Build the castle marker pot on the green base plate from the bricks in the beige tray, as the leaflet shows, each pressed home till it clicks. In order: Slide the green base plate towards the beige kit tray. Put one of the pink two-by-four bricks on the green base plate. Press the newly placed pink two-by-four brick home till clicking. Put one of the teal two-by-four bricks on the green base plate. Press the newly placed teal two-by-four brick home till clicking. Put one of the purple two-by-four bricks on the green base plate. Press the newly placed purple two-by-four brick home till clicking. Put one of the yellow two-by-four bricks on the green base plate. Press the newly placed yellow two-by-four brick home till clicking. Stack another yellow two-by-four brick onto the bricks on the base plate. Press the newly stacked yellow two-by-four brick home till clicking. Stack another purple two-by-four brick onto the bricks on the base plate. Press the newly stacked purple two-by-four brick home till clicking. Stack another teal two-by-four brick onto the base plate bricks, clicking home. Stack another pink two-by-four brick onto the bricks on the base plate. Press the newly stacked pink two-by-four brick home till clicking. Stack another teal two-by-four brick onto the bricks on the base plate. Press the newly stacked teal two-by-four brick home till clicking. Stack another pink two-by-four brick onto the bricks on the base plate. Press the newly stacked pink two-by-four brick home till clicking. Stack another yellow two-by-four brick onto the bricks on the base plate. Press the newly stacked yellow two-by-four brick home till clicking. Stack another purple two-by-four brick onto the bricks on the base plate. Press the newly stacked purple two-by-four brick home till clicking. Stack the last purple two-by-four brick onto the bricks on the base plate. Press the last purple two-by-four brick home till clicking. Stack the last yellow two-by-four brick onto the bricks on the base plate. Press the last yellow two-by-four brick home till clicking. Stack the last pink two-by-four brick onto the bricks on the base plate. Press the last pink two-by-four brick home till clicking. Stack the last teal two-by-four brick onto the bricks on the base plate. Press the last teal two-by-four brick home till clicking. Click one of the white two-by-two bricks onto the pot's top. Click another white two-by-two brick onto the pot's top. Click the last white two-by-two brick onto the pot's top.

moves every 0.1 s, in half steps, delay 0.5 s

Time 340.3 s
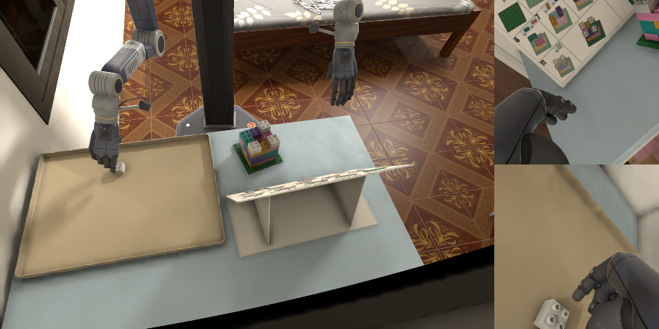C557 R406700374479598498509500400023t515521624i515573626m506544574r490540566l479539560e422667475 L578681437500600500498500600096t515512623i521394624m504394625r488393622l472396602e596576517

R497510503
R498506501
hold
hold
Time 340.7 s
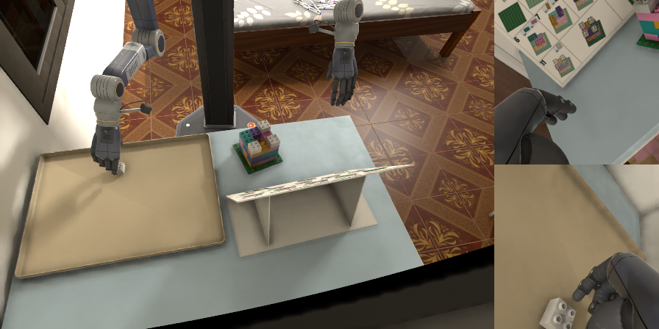C557 R406704374479598498509500400023t515521624i515573626m506544574r490540566l479539560e422668476 L578681437500600500498500600096t515512623i521394624m504394625r488393622l472396602e596576517

hold
Rt500505500i500493500
hold
hold
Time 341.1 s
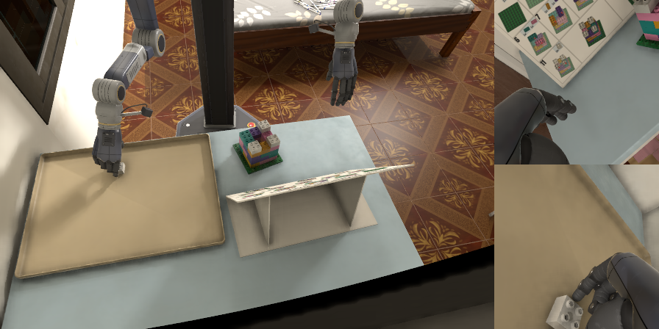C557 R406707374479598498509500400023t515521624i515573626m506544574r490540566l479539560e422668476 L578681437500600500498500600096t515512623i521394624m504394625r488393622l472396602e596576517

Rt500499500
Rt501512497i502486496m500500498r500501499l500500499
Rt502524493i504474491m500500497r500500497l500500497
Rt504534487i506467485m500500497l501500497
Rm500500497r500500497
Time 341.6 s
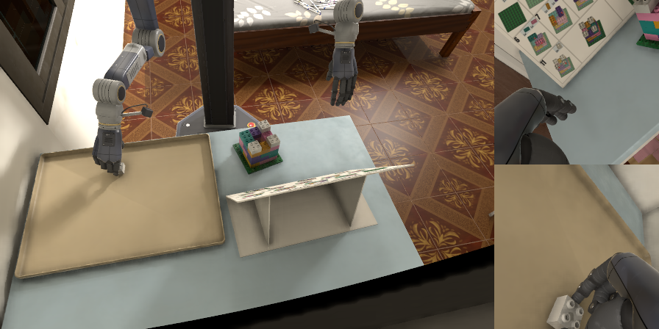C557 R406707374479598498509500400017t515524624i515568626m506544574r490540566l479539560e422668476 L578681437500600500498500600096t515512623i521394624m504394625r488393622l472396602e596576517

R498490501t503534487m500500497r500500497l501501497
R498476501i506468486m500500497
R508462504502498499500m500500497r500500497
R523450509502496499500m500500497r500501497l500500498
R547450513500494500500
R572458521500492500500m500500497r500501497l500500498
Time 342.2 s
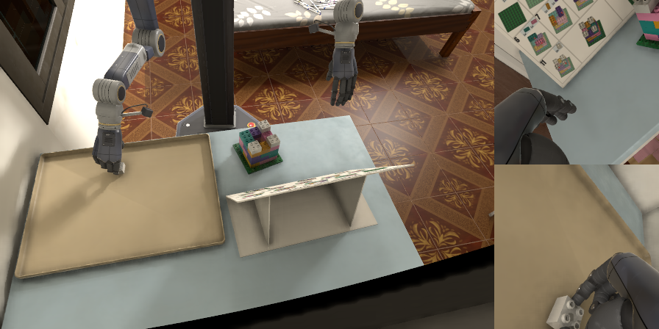C557 R406707374479598498509500400014t516525624i515565625m507544571r490540563l479539557e422668476 L578681437500600500498500600096t515512623i521394624m504394625r488393622l472396602e596576517

R589466525500492500500
R594472525500492500500
R596476524500492500500m500501498r500501499l500501499
R596478524502492499500
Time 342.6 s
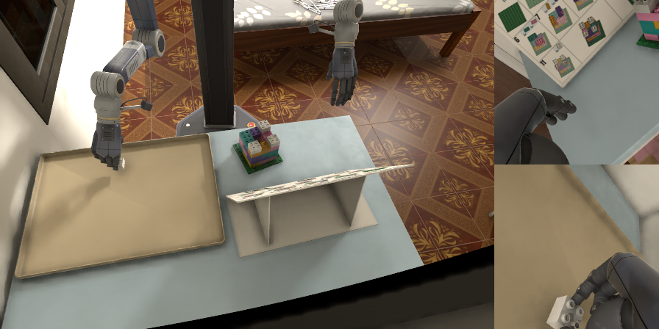C557 R408699374480598498511500401014t515526624i515565625m507544567r490540560l479540554e422668475 L578681437500600501498499600096t515512623i521394624m504394625r488393622l472396602e596576517

R594480525502490499500
R594480525500490500500r499501499l500501499
R597478526500492500500
R597478526502492499500
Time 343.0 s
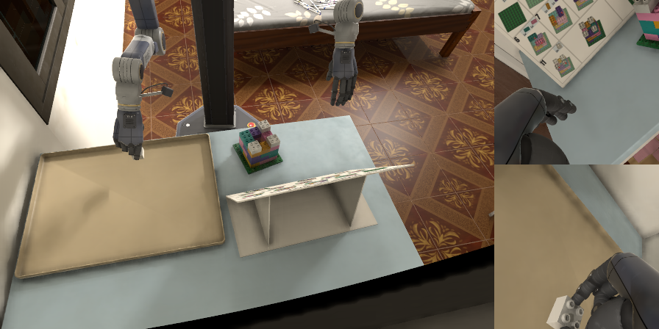C557 R427691378479598496517500401014t515526624i515565625m507544565r490541557l479540552e423668478 L578681437500600500498500600096t515512623i521394624m504394625r488393622l472396602e596576517

R596478527502492499500
R594478525499492498500
R596478524499490498500
R594478525500490500500
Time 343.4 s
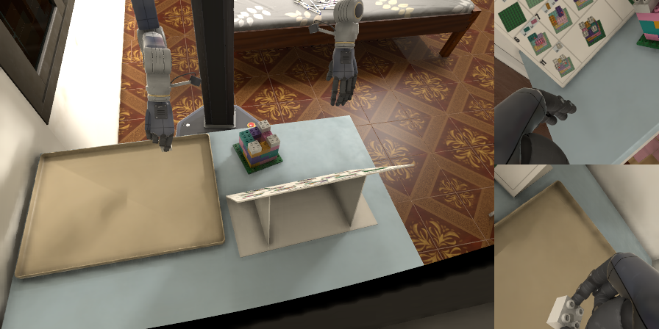C557 R448687383479598495523500403015t515526624i515565625m507545563r490542556l478541551e425668477 L578681437500600501498499600096t515512623i521394624m504394625r488393622l472396602e596576517

R596480527500492500500
R596480527502492499500
R587482523502492499500
R575488521499492498500
